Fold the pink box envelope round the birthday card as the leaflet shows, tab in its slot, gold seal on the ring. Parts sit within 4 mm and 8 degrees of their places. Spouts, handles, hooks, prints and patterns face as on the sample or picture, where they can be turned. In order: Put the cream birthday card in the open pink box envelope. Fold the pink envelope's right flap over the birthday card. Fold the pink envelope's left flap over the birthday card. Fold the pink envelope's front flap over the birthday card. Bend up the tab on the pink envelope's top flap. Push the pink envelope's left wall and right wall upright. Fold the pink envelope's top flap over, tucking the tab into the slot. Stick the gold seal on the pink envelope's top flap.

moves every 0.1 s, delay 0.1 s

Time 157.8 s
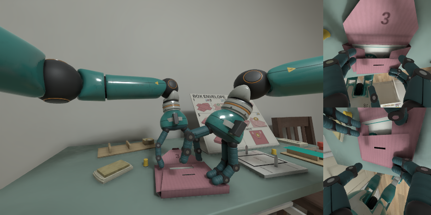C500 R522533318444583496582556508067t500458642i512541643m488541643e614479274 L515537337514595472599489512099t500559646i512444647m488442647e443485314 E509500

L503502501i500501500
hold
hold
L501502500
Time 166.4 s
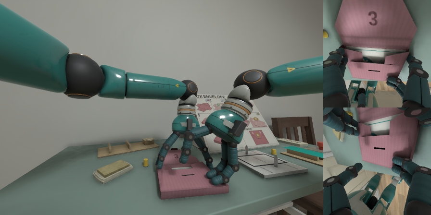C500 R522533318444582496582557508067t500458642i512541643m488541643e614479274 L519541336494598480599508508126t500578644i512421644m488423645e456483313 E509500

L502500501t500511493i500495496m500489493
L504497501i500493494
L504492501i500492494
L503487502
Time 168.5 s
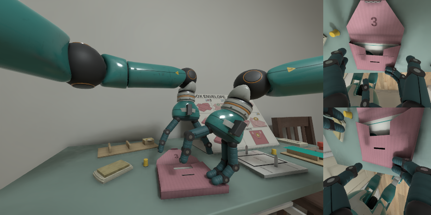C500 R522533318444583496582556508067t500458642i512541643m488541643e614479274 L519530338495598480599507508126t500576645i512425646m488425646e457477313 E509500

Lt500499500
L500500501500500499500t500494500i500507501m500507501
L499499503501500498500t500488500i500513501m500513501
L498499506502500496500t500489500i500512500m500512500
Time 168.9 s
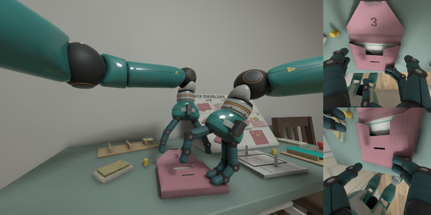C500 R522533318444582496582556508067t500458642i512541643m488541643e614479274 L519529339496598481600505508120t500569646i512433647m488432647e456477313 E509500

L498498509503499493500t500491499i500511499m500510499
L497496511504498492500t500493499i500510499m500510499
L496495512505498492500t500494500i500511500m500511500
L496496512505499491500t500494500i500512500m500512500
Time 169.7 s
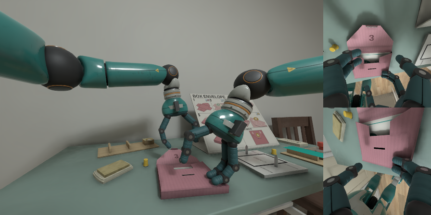C500 R522533318444582496582556508067t500458642i512541643m488541643e614479274 L517526349521598494597480511076t500550646i512456645m488457645e441478314 E509500

L496497511504498491500t500498499i500502499m500502499
L497498511504499492500t500494500i500507498m500507498
L498499511505499492500t500497497i500500499m500500499
L498500512505499491500t500491500i500504500m500504500
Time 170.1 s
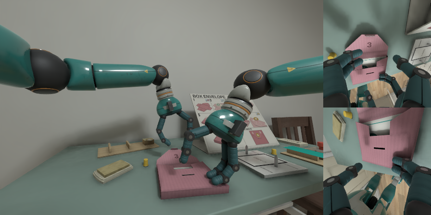C500 R522533318444583496582556508067t500458642i512541643m488541643e614479274 L516525354533594502594467511064t500543644i512462643m488462643e433480314 E509500

L497500515505499491500t500500499i500497501m500497501
L497501518505499492500t500501498i500498500m500498500
L498504520505500492500t500503498i500497500
L499506520505501492500
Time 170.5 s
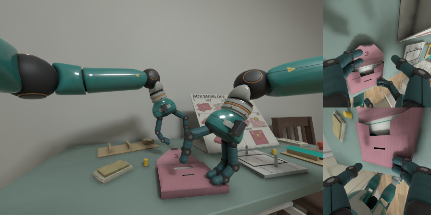C500 R522533318444583496582556508067t500458642i512541643m488541643e614479274 L515525361545589509588454509065t500542642i512460643m488460643e428484313 E509500

L499508518505501492500m500499500
L500510515505500492500
R500507500 L500516512504500494500
Rm500516501 L501520508
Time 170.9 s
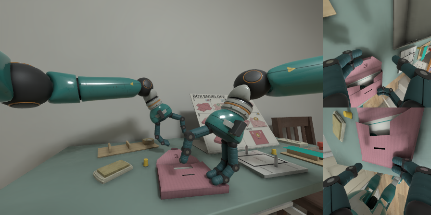C500 R522533318444583496582556508067t500458642i512541643m488541643e614479274 L515530368555583514583444504067t500543642i512459643m488459643e426489311 E509500

Rm500516501 L501518503
Rm500516500 L500514500
L500508499
L501503500
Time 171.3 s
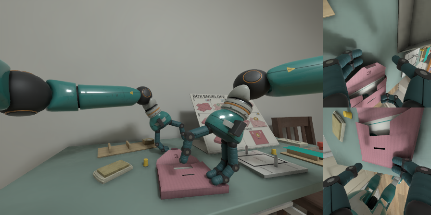C500 R522533318444583496582556508067t500458642i512541643m488541643e614479274 L515536368555582515583444504067t500543642i512459643m488459643e426492311 E509500

hold
R501507500
L500501498
Ri500501500 L501504489499500499500
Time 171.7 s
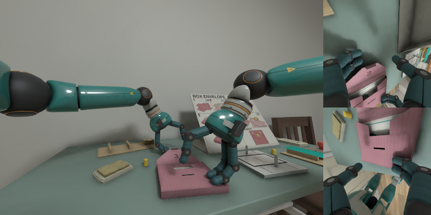C500 R522533318444583496582556508066t500458642i512541643m488541643e614479274 L515536368555582515583444504067t500543642i512459643m488459643e426492311 E509500

Rm500517501 L502505480497500499500
L503503473495500500500
L504498470494499500500
L504487476494498499500
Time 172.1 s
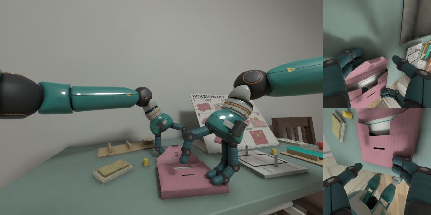C500 R523533318444583496582556508066t500458642i512541643m488541643e614479274 L516536357556583510582444508067t500543642i512459643m488458643e422494309 E509500

L502478483495496499500
L502478483496494499500
Ri500502500 L502483481496491499500
Rm500518501 L501488478495489499500
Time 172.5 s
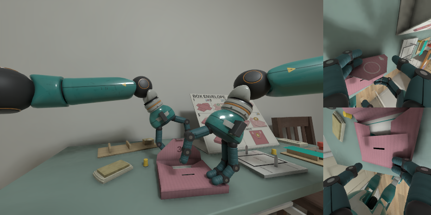C500 R522533318444583496582556508066t500458642i512541643m488541643e614479274 L517528349556582510580443519067t500543642i512459643m488458643e418490309 E509500

L501493479495490499500m500501500
L501498487497494500500
L500500496499497500500
L500501500
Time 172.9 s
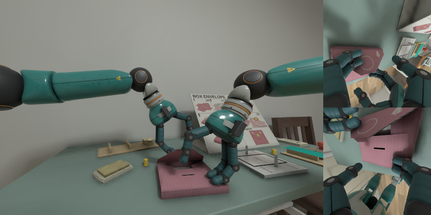C500 R523533318444583496582556508066t500458642i512541643m488541643e614479274 L517526342556582512577443529066t500543642i512459643m488459643e416489309 E509500

Ri500501501
Lm500499500
hold
L501501498499499500500
L501502490498497500500
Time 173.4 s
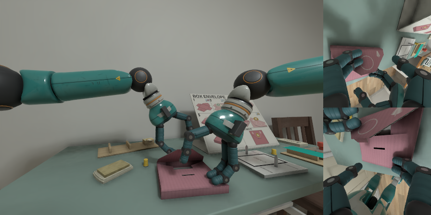C500 R523533318444583496582556508066t500458642i512541643m488541643e614479274 L517526342556582512577444530066t500543642i512459643m488460643e415489309 E509500

L501504484497496499500m500498500
L501505484498497499500
L502506486500499500500
Rm500519502 L502506489503500501500m500498501
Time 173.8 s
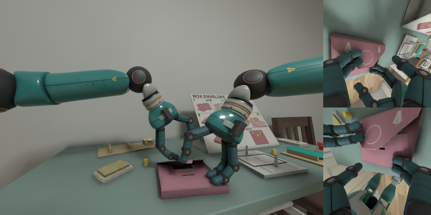C500 R523533318444583496582556508066t500458642i512541643m488541643e614479274 L518527335556582513575444535066t500543642i512459643m488459643e414491308 E509500

R500506499 L502506491505500502500
Rm500519501 L502507493504500502500
R500506500i500500499 L502507495502500501500
L502505497
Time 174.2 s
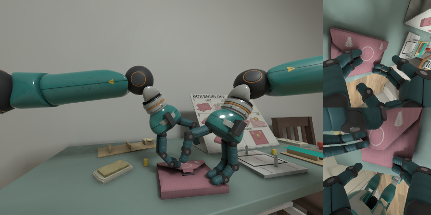C500 R522533318444583496582556508067t500458642i512542643m488542644e614479274 L518530332554583518576444531067t500543642i512459643m488459643e414491307 E509500

Ri500499500 Lm500499500
L500501500500500500500
Rm500518500
L500501501
Lm500499499
hold
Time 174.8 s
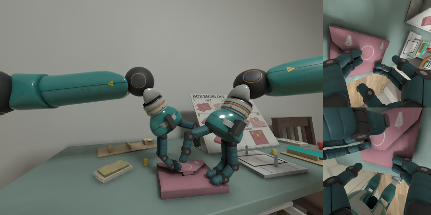C500 R522533318444583496582556508067t500457642i512541643m488542644e614479274 L518531332554582518576444531067t500543642i512459643m488459643e414492307 E509500

L500503501
L500504501
L500504501
Rm500517499
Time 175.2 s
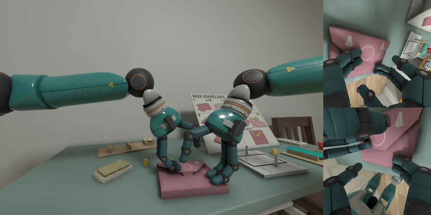C500 R522533318444583496582556508067t500457642i512541643m488542644e614479274 L518531332554583518576444531067t500543642i512459643m488459642e414492307 E509500

L500502501m500499501
L500503501m500500501
R501506501
hold
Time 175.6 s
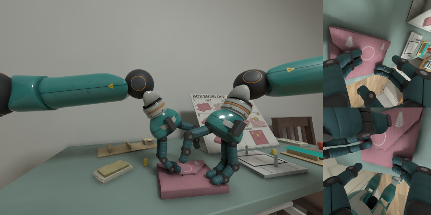C500 R522533318444582496582557508067t500457642i512541643m488542643e614479274 L518532332554583518576444531066t500543642i512459643m488459643e414493307 E509500

R501506502 L501502501
R501505503
Ri500501500m500516501 L501503501
L501505501i500498500
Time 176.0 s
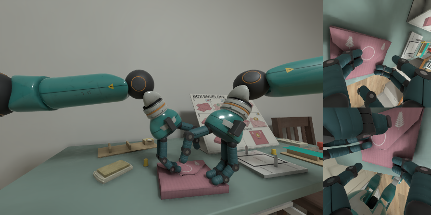C500 R522533318444583496582556508067t500458642i512541643m488542643e614479275 L518532332553583518577444531066t500543642i512460643m488459643e414493307 E509500

L501506501
L501506501
L501506502i500497501m500499500
Rm500515501 L501504502i500496501
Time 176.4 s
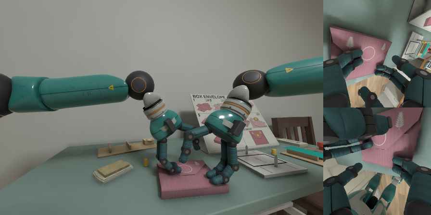C500 R522533318444582496582557508067t500458642i512541643m488542643e614479275 L518533332553583518577444531065t500543642i512461642m488460643e414493307 E509500

L501501502m500498500
L501497502i500495501
L501491502i500495501
Rm500515501 L500487502
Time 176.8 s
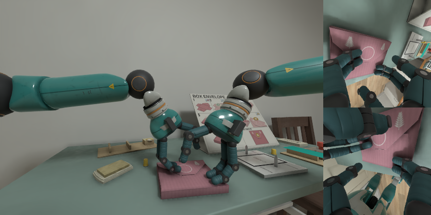C500 R522533318444582496582557508067t500458642i512541643m488542643e614479275 L518531332553583518577444531068t500543642i512457643m488459643e414492308 E509500

L500486502i500501500
L500488502i500502500
hold
L500499502i500502500
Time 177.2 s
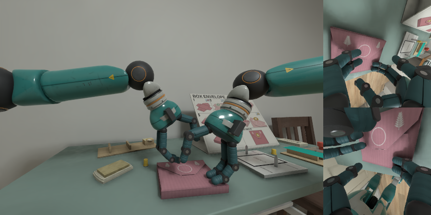C500 R522533318444582496582557508067t500458642i512541643m488542643e614479275 L518526333554582518576444531068t500543642i512458643m488458643e414490308 E509500

hold
hold
R500501502 L500498500
R501496501m500514502e502495499 L498495500
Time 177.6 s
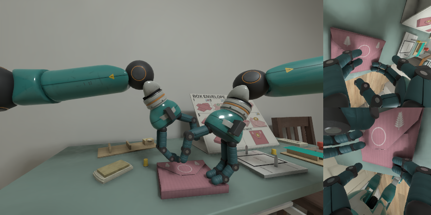C500 R522533318444582496582557508068t500458642i512541643m488543643e614479275 L518526333554582518576444531067t500543642i512459643m488458643e414490308 E509500

R504491499m500513501 L496492500
R507486497m500509500 L494490500
R511477497m500502500 L493488499
R515472498m500490499 L493489499
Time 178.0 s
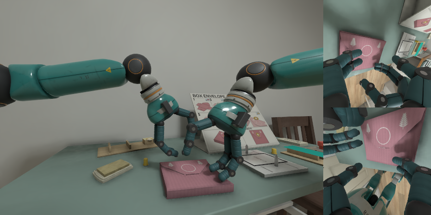C500 R525526317443582496582557508073t500457642i512541643m488554644e616475272 L516521332554582518576444531067t500543642i512459643m488458643e412487308 E509500

R517474499m500488499 L493491500
R515481500m500490499 L494494500
R509490501m500495499 L497497499
R504497501
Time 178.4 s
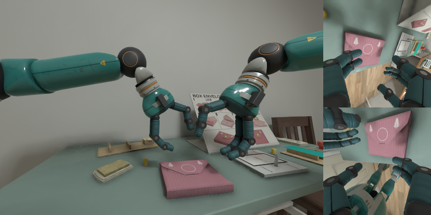C500 R531517317443582496582557509067t500458642i512541643m488543643e620471269 L513518332554582518576444531067t500543642i512459643m488458643e410485307 E509500

hold
R500500500m500499500
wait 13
Rt500500503i500496503m500492503
Rm500492504
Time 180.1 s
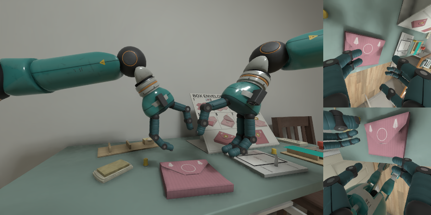C500 R532517317443582496582557509066t500457643i512541644m488540644e620471269 L513518332554582518576444531067t500543642i512459643m488458643e410485307 E509500

Rm500492504
Rm500489501
Rm500487500
Rm500486499
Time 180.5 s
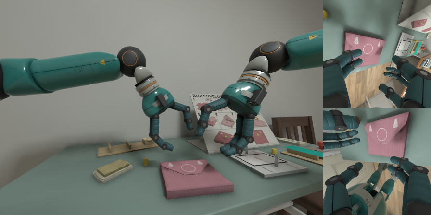C500 R532517317443582496582557509058t500457645i512538646m488528647e620471269 L513518332554582518576444531067t500543642i512459643m488458643e410485307 E509500

Rm500487499
Rm500487498
Rm500487498
Rm500487497
